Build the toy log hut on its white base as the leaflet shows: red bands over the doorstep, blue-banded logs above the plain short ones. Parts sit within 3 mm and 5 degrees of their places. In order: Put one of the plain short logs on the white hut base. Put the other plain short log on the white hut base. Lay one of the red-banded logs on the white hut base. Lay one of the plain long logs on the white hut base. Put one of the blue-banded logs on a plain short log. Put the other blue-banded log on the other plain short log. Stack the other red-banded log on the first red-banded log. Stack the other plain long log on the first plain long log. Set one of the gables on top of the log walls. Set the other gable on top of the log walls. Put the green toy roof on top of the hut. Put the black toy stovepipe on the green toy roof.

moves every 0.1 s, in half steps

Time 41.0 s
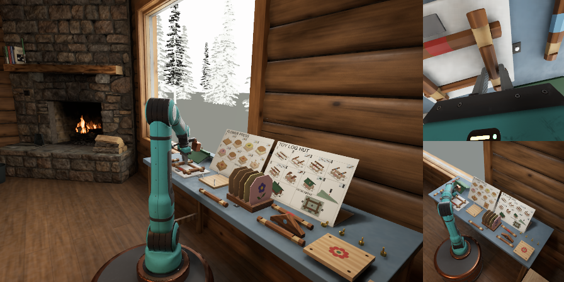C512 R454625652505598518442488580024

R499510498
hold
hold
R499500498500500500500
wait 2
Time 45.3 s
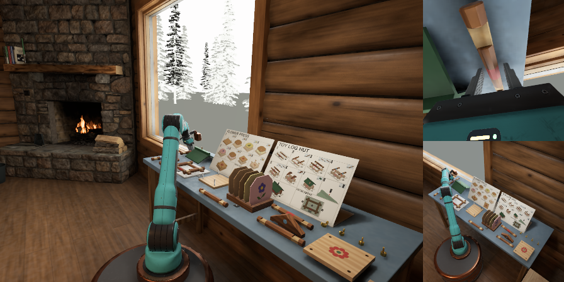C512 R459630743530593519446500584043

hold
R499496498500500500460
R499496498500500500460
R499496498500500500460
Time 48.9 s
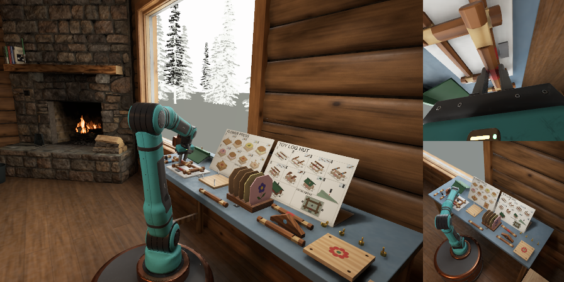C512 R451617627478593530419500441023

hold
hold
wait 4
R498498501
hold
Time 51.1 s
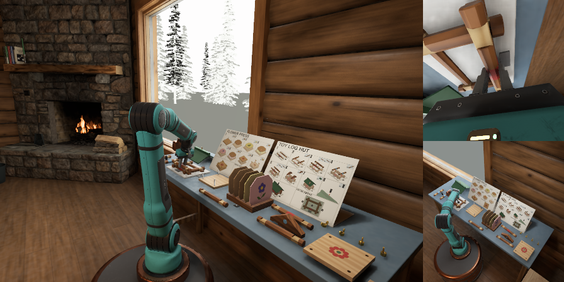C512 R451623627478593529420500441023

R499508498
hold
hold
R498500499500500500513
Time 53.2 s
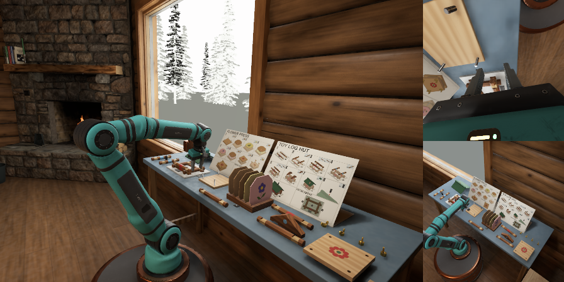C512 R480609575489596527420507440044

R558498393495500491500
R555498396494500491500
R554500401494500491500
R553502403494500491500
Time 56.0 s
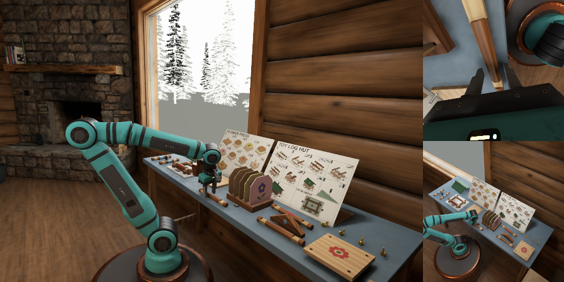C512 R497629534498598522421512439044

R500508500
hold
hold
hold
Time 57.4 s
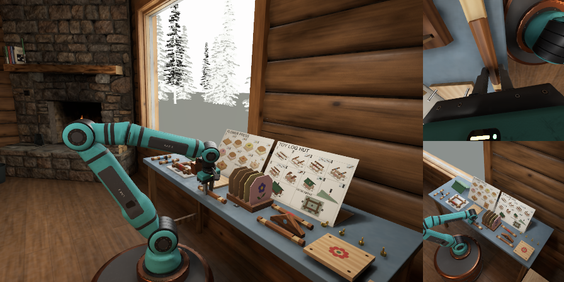C512 R495625537498598522421512439024

R461456572
R463464580
R469470585
R471474586
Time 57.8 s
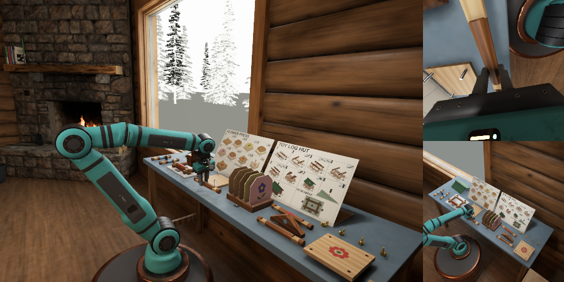C512 R489619550499598521421512439024

R473478592
R474478596
R473480600503500503500
R473480607
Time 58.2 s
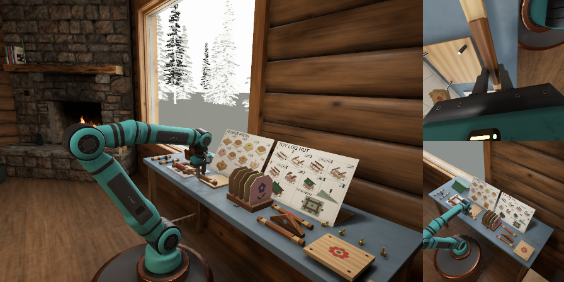C512 R484615565499598521421512439024

R468480614502502501500
R467480625
R462478636
R461480647
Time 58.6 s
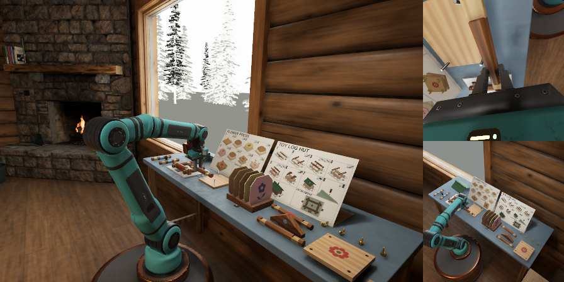C512 R479612586499598521421512440024

R458482654
R459488656502502501500
R461494657
R465500656
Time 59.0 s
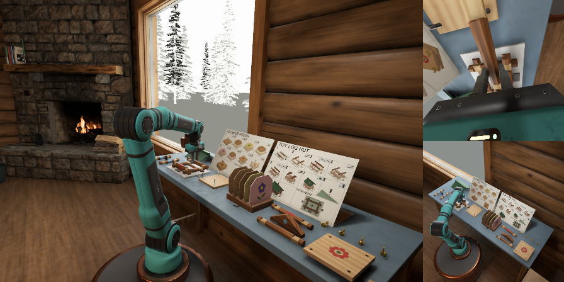C512 R473610612499598521420512441024

R467508656
R471516646
R475526633
R480534605
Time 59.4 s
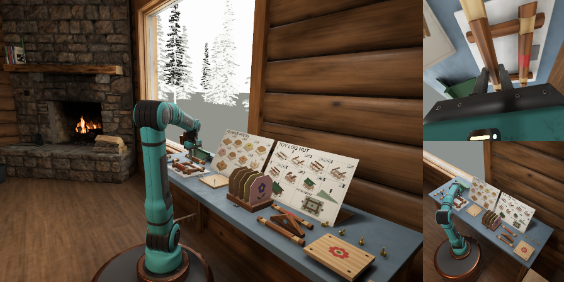C512 R468612637499598521420512441024

R488540570
R491534537
R498520515
hold
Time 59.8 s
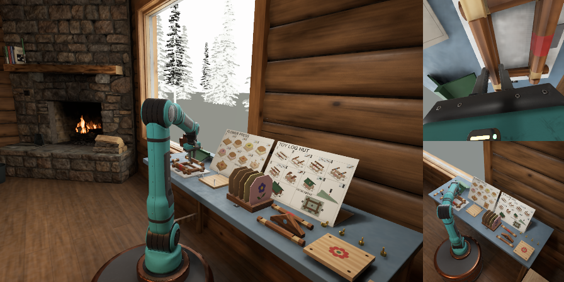C512 R466618647499598522420512441024

hold
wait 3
R499496496
hold
hold
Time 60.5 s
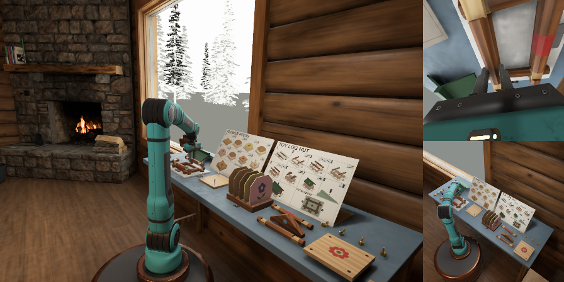C512 R466618647499598522420512441024

R499498498
R499502498498502501500
R499506498
R499510498
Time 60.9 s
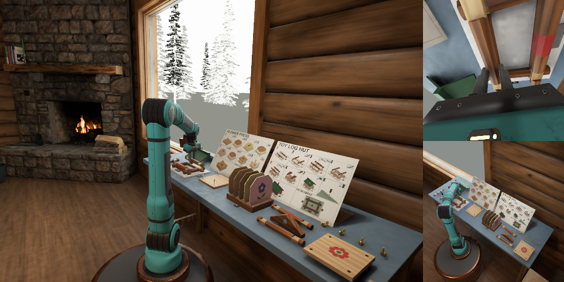C512 R466619647498598521420511442024

R499512498
R499510498
R499510498
R499510496
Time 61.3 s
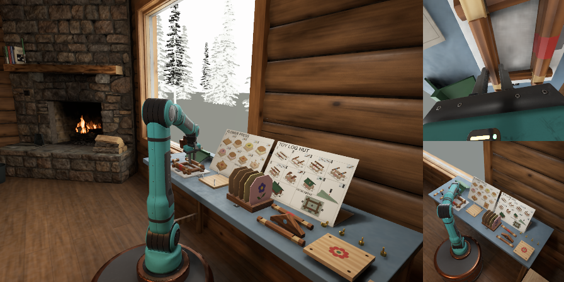C512 R466621647498598521420511442024

R499512496
R499512496
R499508498
R499504498
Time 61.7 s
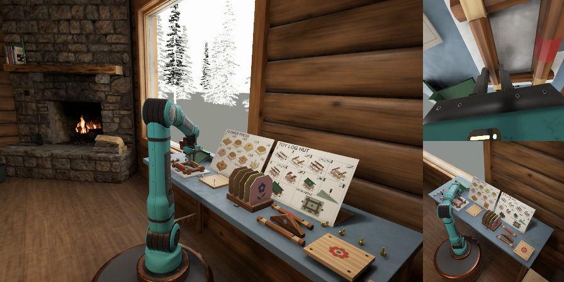C512 R466623647498598522419511442024

hold
hold
hold
hold
R499498498502500501512
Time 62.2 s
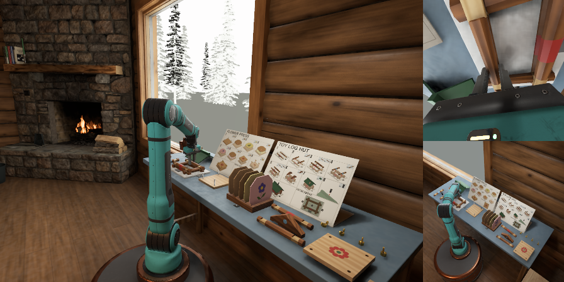C512 R466624647499598521420511442023

hold
hold
hold
R501484496
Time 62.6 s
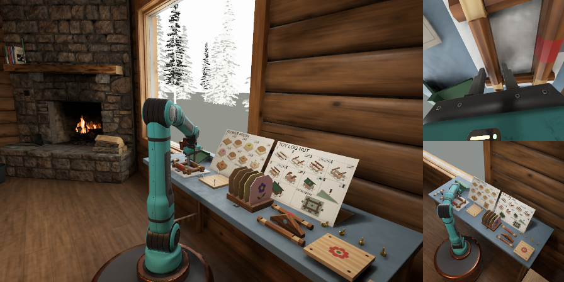C512 R466624647498598522420511442035

R500462494
R493442504500504500508
R478436520500510500500
R452442544501526502500
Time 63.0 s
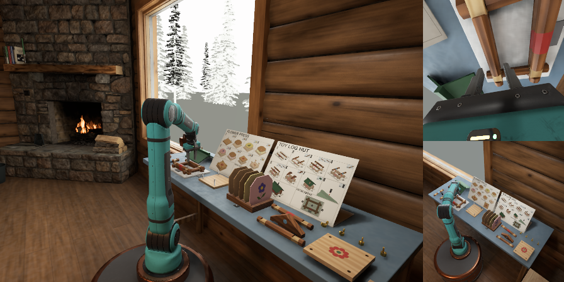C512 R465616648499598522418512443043

R421450562502544506500
R399460570504560507500
R389470571506568509500
R389478565506574509500
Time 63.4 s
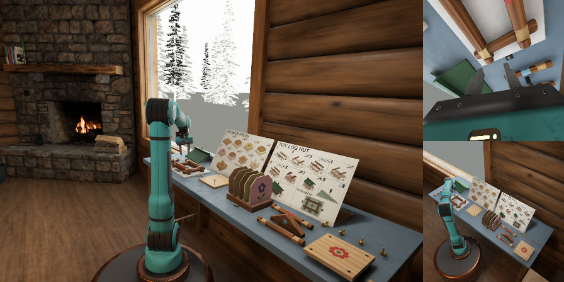C512 R450609659502597523405509471043

R393484557508576508500
R397486554508576506500
R400486552510576506500
R400488553510576506500
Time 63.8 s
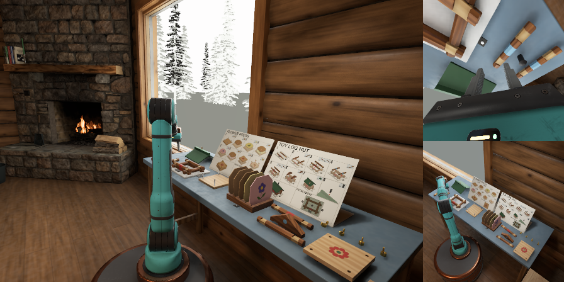C512 R433607670510596524401506516043

R400490553511576503500
R396496559511576503500
R390506562511576501500
R393520564509570502500
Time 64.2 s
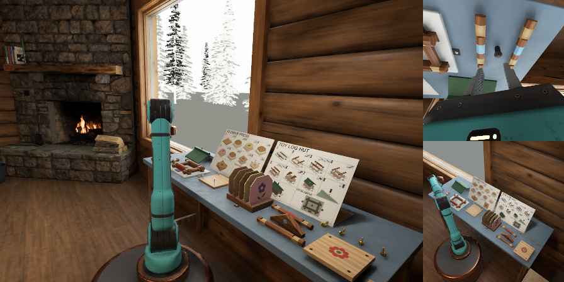C512 R415606680520595524419502558043

R403532563506560500500
R427542553506544498500
R458546536504528499500
R482538519
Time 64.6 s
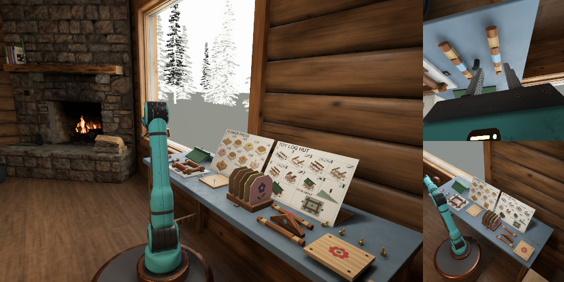C512 R401613690527594520440500580043

R496520507
hold
hold
hold
R504510501
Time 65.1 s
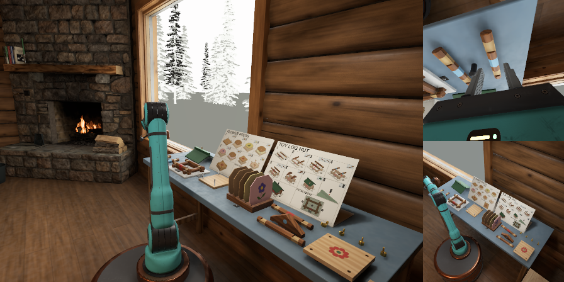C512 R401616691527594520441500581043

R510526506500502500500
R513542509
R515550510
R515548509
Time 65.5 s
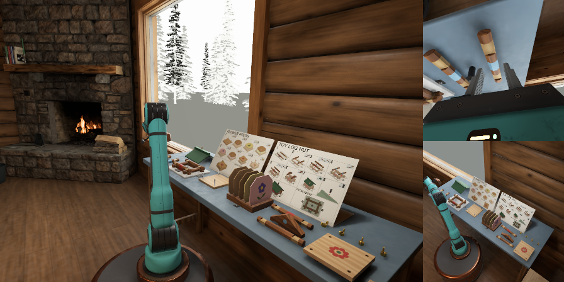C512 R402622693527594519442500581043

R512542507
R509530504
R505518503
R504506499
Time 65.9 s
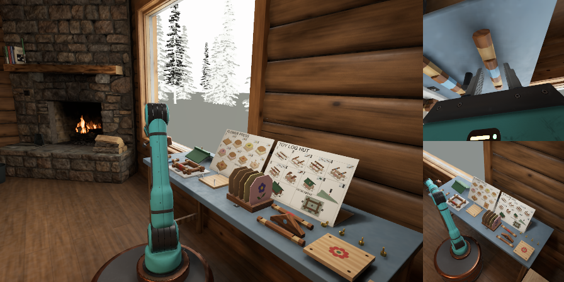C512 R404629694527594519442500581043

hold
R501498498
R499498498500500500460
R499498498500500500460
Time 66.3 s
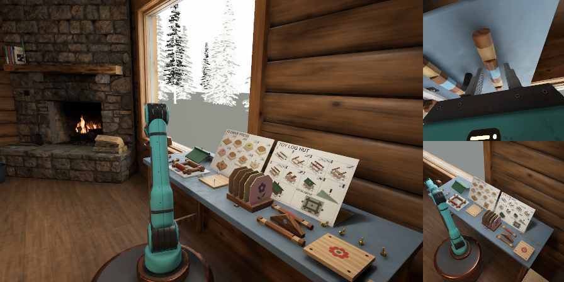C512 R405630694527594519442500581042

R499496498500500500460
R499496498502500499477
hold
hold
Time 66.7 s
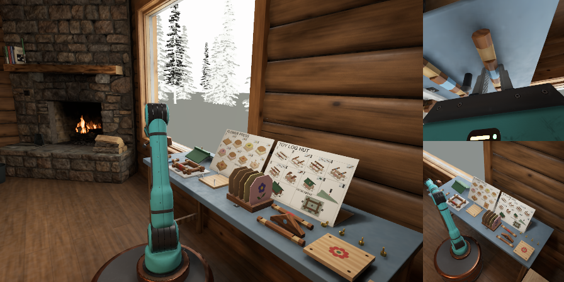C512 R405630694527594520442500581023

hold
hold
R501468496
R503438489
R513410472
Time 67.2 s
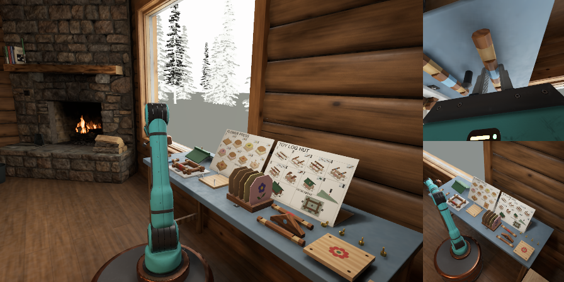C512 R405626694527594520442500581023

R528404449
R554422422
R577444401
R598470387
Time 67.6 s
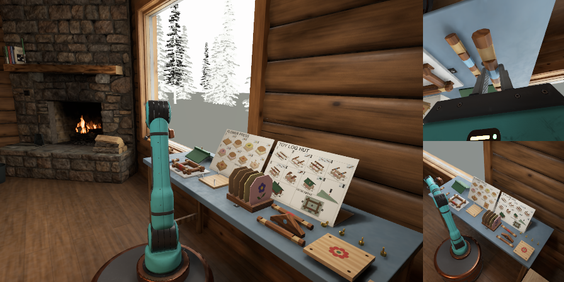C512 R412612683527594520442499581023

R606484385
R610492384
R610492384
R611492381
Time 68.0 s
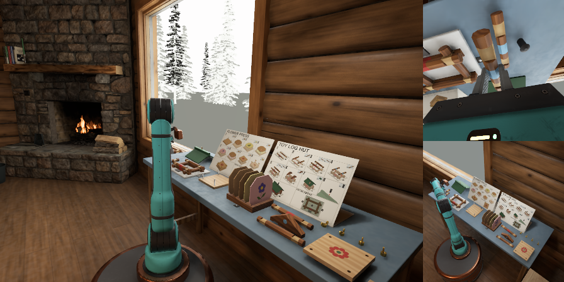C512 R431610663527594520442499581023

R611492381
R611492381
R612492383499498498500
R611496381
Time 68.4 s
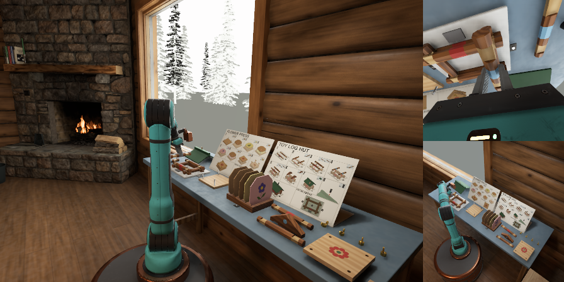C512 R450610643527594520441499581023

R608500384
R600508393
R587514406
R566524429
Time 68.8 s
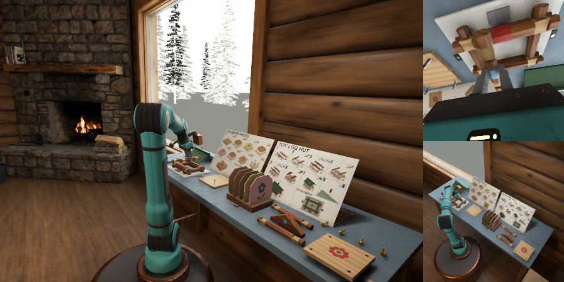C512 R467611625527594521441499581023

R543528453
R520522476
R508512490
hold
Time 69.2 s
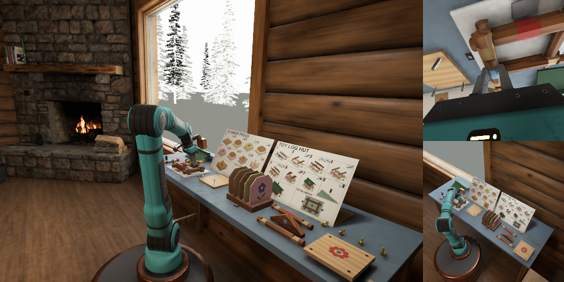C512 R473615619527594520441500581023

hold
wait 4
R498498501
hold
hold
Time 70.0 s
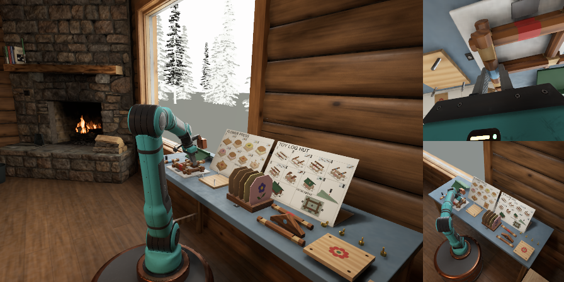C512 R472615619527594520441500581023

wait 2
R499502498
R499506496
R499510496
R499510498
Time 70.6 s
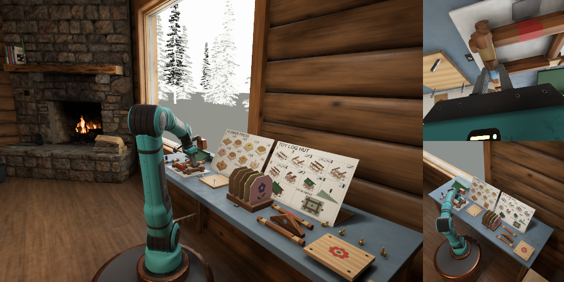C512 R472616619527594520441500581023

R498510499
R498510499
R498512499
R499512498
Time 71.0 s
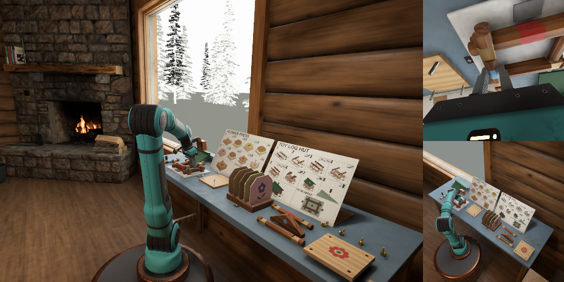C512 R472619619527594520441500581023

R499512498
R499508498
R499506498
hold
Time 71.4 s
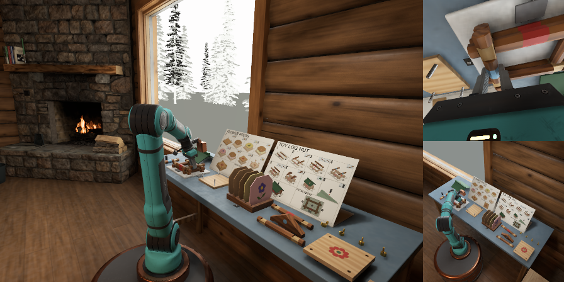C512 R472621619527594520441500581023

hold
R499498498500500500513
hold
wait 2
R498494499
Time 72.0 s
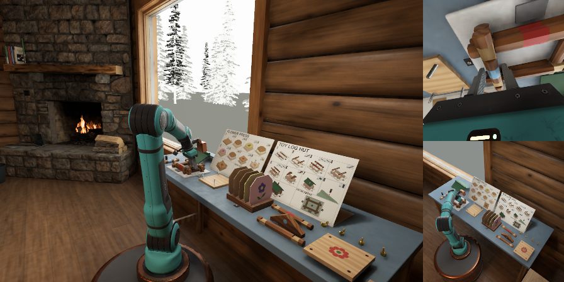C512 R472621619527594520441500581036

R493470496
R484446496
R461432510
R436440532
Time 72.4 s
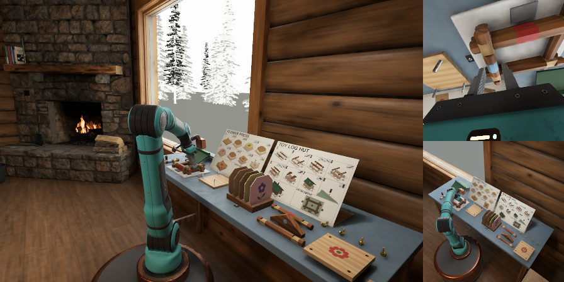C512 R470614618527594520441500581036

R405458563
R385476582500498500500
R383490589
R390498585
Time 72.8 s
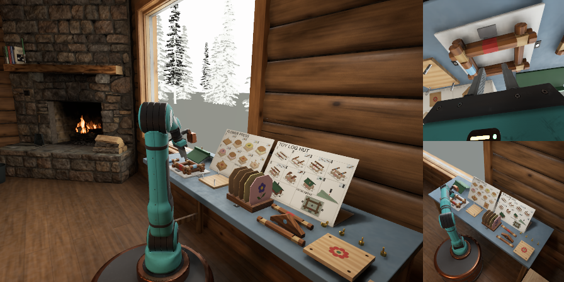C512 R453608631528594520441500580036

R399502581501498502500
R400504583
R392506593501496502500
R383508604
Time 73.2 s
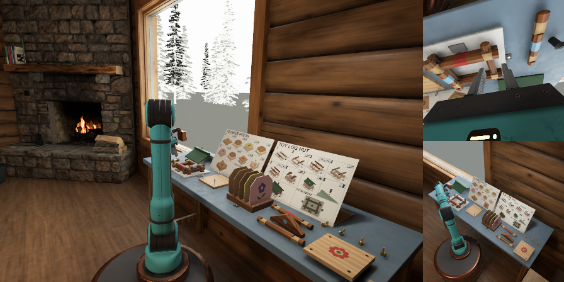C512 R436609646527594520440500580036

R385516605
R397524596
R429534575
R458536551501498502500
